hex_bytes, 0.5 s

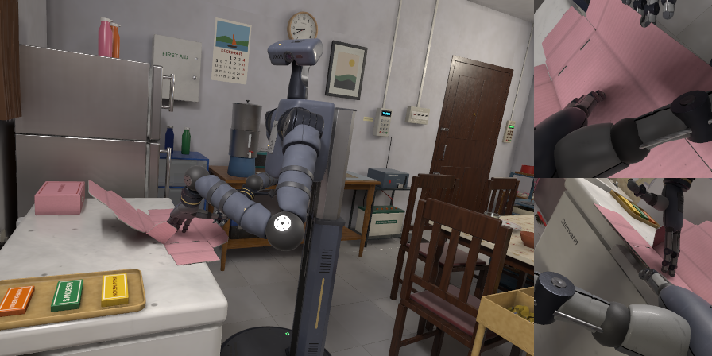R -84 457 1251, -12 97 -22, -50 -25 -83, 96, tips 122 1 32, 27 143 96, 5 153 102, -17 141 101, -42 125 83. L -206 420 1004, 2 96 -27, 42 -25 -87, 96, tips 122 -1 32, 25 -145 95, -1 -158 95, -18 -144 97, -39 -120 89. Base. Camera 1281, 2 19 98, 99 -10 0

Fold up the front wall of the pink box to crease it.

73BA8C6A3A0596F6460008008008008008008008008008008148207EB84E8487A48008008008008008000008008008007F37FC8028207FC7FC800800800800800800800800800
